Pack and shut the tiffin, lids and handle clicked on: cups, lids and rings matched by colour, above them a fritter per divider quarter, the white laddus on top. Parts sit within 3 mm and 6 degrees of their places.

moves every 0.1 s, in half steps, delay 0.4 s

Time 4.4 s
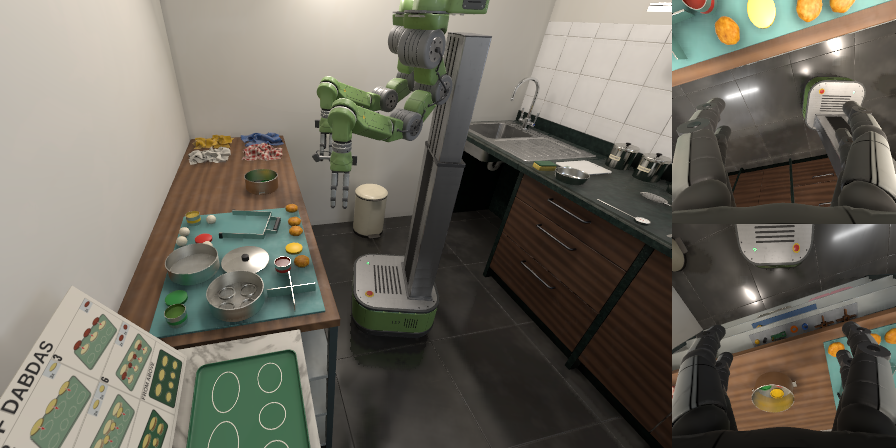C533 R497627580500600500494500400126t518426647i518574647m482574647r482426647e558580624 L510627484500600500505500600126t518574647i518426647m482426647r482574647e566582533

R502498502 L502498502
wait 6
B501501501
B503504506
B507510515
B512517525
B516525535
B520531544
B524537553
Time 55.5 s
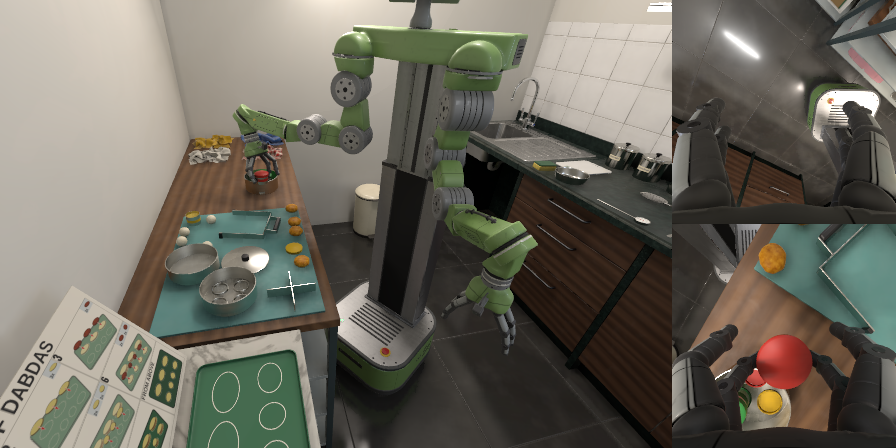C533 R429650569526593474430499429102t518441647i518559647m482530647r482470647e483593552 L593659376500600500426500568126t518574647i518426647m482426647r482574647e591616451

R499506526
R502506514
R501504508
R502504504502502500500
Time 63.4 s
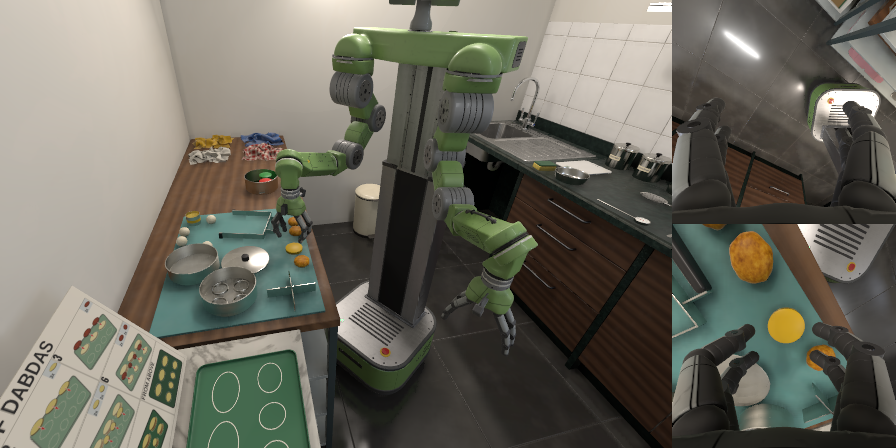C533 R471662474500600500593500463064t518460647i518540647m482540646r482460647e517612534 L593660376500600500426500568126t518574647i518426647m482426647r482574647e591616451

hold
R500500502500498500500
R500502502
R500516502
R500534500
R500542500
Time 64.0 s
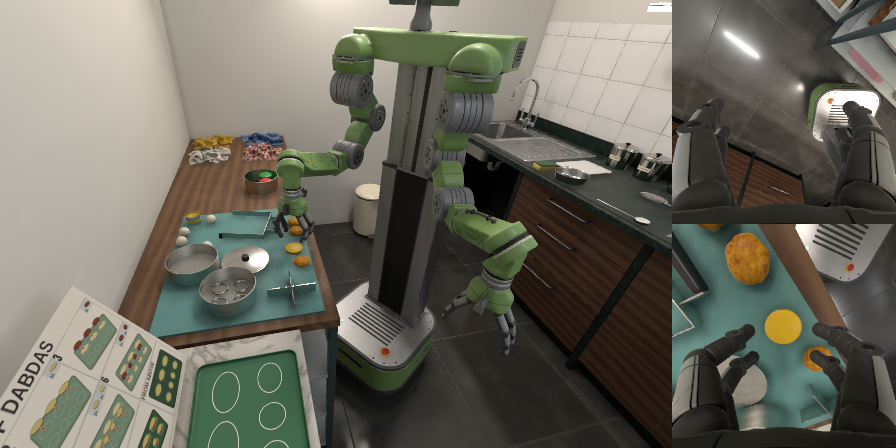C533 R471662474500600500593500464064t518460647i518540647m482540646r482460647e517612535 L593660376500600500426500568126t518574647i518426647m482426647r482574647e591616451

R500540502
R500532502
R500524502
R500516502
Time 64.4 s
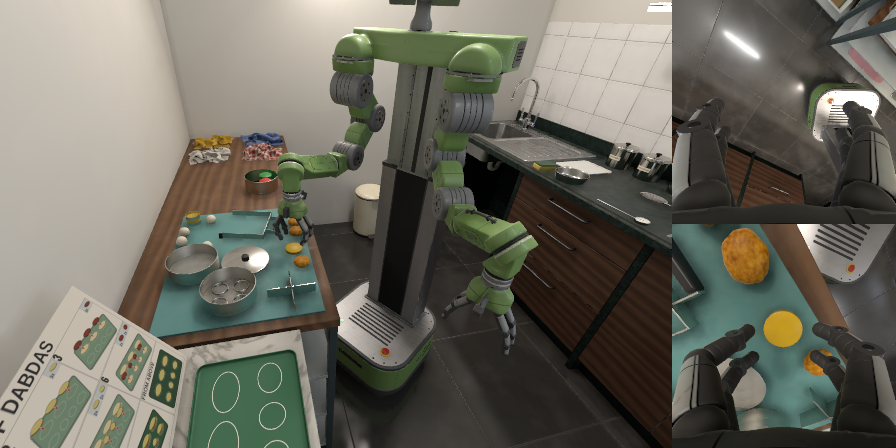C533 R471667473500600500593500464064t518460647i518540647m482540646r482460647e517614535 L593660376500600500426500568126t518574647i518426647m482426647r482574647e591616451

R500512504
hold
hold
hold
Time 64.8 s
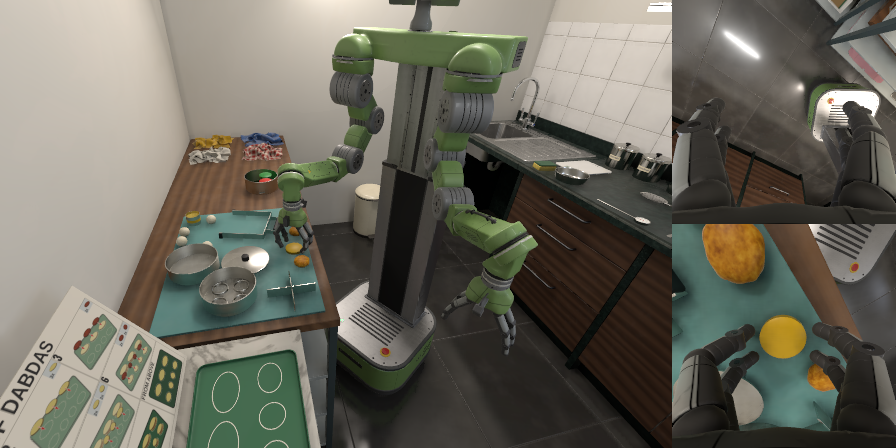C533 R471673473500600500593500464064t518460647i518540647m482540646r482460647e517617535 L593660376500600500426500568126t518574647i518426647m482426647r482574647e591616451

hold
hold
R500500502
hold
R500500504
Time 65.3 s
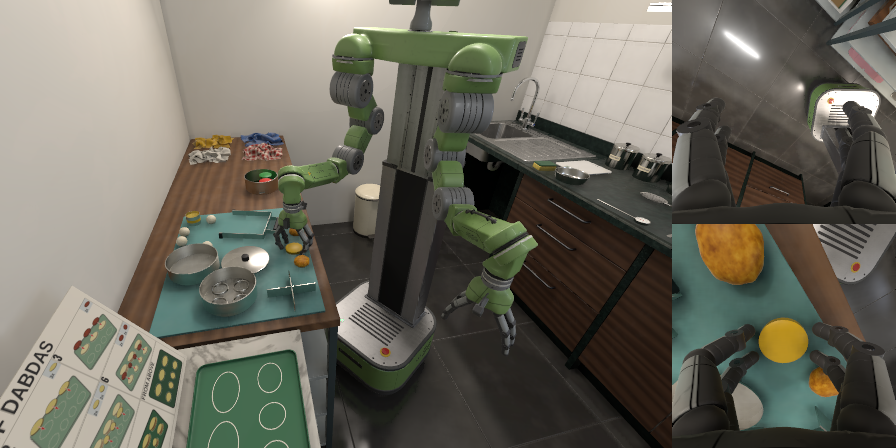C533 R471674474500600500593500464064t518460647i518540647m482540646r482460647e517617535 L593660376500600500426500568126t518574647i518426647m482426647r482574647e591616451

hold
hold
Rt500510500i500491500m500491500r500509500
Rt500512500i500488500m500488500r500512500
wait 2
Rt500505500i500496500m500492500r500506499
Rt500507499i500493499m500489499r500508498
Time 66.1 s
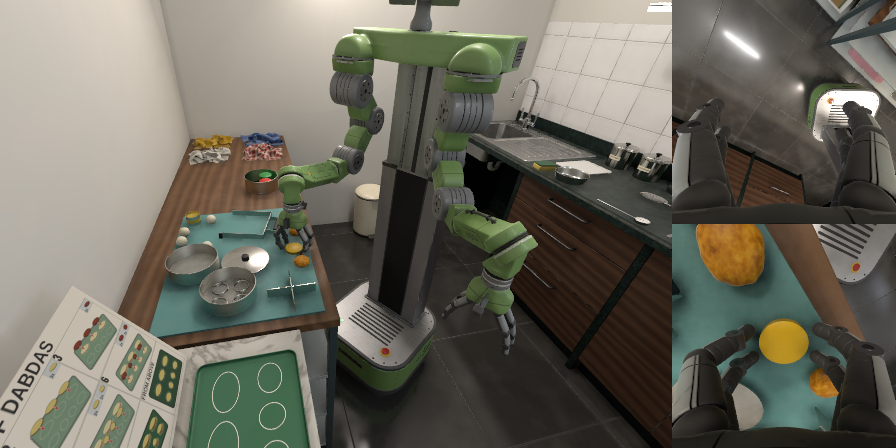C533 R471674474500600500593500464050t518468647i518533647m482533647r482467647e517617535 L593660376500600500426500568126t518574647i518426647m482426647r482574647e591616451

Rt500508498i500491499m500486498r500511497
Rt500509497i500489498m500483497r500513496
Rt500510497i500488498m500482496r500514496
Rt500510497i500486497m500481495r500515496
hold
